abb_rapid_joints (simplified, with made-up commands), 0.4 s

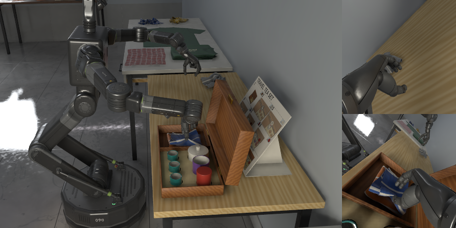R joints 70 63 -68 54 124 -93 -102, 466 -457 71, 0 12 -99, 0 99 12, 27, tips 15 26 124, 24 68 125, 6 68 125, -10 40 66, -21 39 59. L joints 80 48 -77 96 59 -70 45, 566 226 103, -9 1 -100, -99 9 9, 46, tips 15 -16 125, 24 -78 125, 6 -78 125, -10 -40 66, -21 -39 60. Torso joints 251. Base. Camera 316 -1826 870, 5 89 -45, 100 -7 -1
T_ROB_R: MoveAbsJ [70.4,62.8,-67.6,53.6,123.7,-93.1,-101.8], v10, fine, tool0;
T_ROB_R: g_MoveTo 27.3;
T_ROB_R: Set_thumb [14.6,25.7,124.2];
T_ROB_R: Set_index [23.6,68.0,125.1];
T_ROB_R: Set_middle [6.3,68.0,125.3];
T_ROB_R: Set_ring [-9.6,40.1,66.0];
T_ROB_R: Set_little [-21.0,39.5,59.0];
T_ROB_L: MoveAbsJ [79.7,48.5,-76.6,96.5,58.8,-69.9,44.7], v10, fine, tool0;
T_ROB_L: g_MoveTo 46.4;
T_ROB_L: Set_thumb [14.5,-16.4,124.6];
T_ROB_L: Set_index [23.7,-77.6,125.3];
T_ROB_L: Set_middle [6.4,-78.0,125.1];
T_ROB_L: Set_ring [-9.7,-40.0,66.0];
T_ROB_L: Set_little [-21.1,-38.9,59.8];
Set_torso [251.2];
Set_base [0.0,0.0,0.0];

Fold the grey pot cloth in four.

T_ROB_R: MoveAbsJ [74.4,71.5,-70.2,73.6,122.6,-81.4,-80.3], v200, fine, tool0;
T_ROB_R: g_MoveTo 29.0;
T_ROB_R: Set_thumb [14.5,25.0,124.7];
T_ROB_R: Set_index [23.6,69.0,125.1];
T_ROB_R: Set_middle [6.3,68.5,125.4];
T_ROB_R: Set_ring [-9.7,40.0,65.5];
T_ROB_R: Set_little [-21.4,39.6,58.6];
T_ROB_L: MoveAbsJ [79.8,48.5,-76.5,96.6,58.9,-70.0,44.7], v10, fine, tool0;
T_ROB_L: g_MoveTo 46.5;
T_ROB_L: Set_thumb [14.7,-16.1,124.6];
T_ROB_L: Set_index [23.6,-77.8,125.3];
T_ROB_L: Set_middle [6.3,-78.0,125.1];
T_ROB_L: Set_ring [-9.8,-40.3,65.3];
T_ROB_L: Set_little [-20.9,-38.8,59.8];
Set_torso [249.9];
Set_base [0.0,-0.2,0.0];
